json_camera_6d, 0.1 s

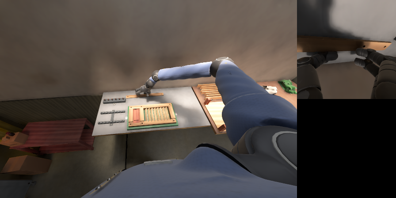R -77 -64 1108, -37 30 88, -92 4 -40, 45, tips 0 -34 158, 15 33 160, -15 33 160. Base. Head -15 50. Camera 838, 0 -63 -78
{"arm": {"position": [-0.077, -0.064, 1.108], "rotation": [0.154, 0.954, -0.257, -0.915, 0.039, -0.401], "gripper": 0.045, "thumb": [0.000, -0.034, 0.158], "index": [0.015, 0.033, 0.160], "middle": [-0.015, 0.033, 0.160]}, "base": [0.000, 0.000, 0.000], "head": [-0.264, 0.881]}

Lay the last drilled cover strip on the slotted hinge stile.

{"arm": {"position": [-0.077, -0.067, 1.094], "rotation": [0.152, 0.954, -0.259, -0.914, 0.036, -0.404], "gripper": 0.046, "thumb": [0.000, -0.035, 0.159], "index": [0.015, 0.033, 0.160], "middle": [-0.015, 0.033, 0.160]}, "base": [0.000, 0.000, 0.000], "head": [-0.263, 0.881]}
